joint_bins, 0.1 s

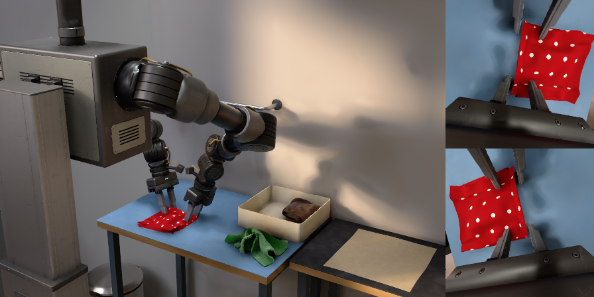R joints 62 17 -103 80 -45 -9 59, 468 -42 816, -3 37 -93, 100 -4 -5, 37. L joints 67 15 -111 78 -46 -4 56, 473 65 816, -8 -31 -95, -100 8 5, 36. Torso joints 876. Base. Camera -900 -1088 1640, 79 53 -32, 55 -83 -1

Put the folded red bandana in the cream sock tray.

128 128 128 129 128 127 128 78 128 128 128 128 128 129 127 77 128 128 128 128
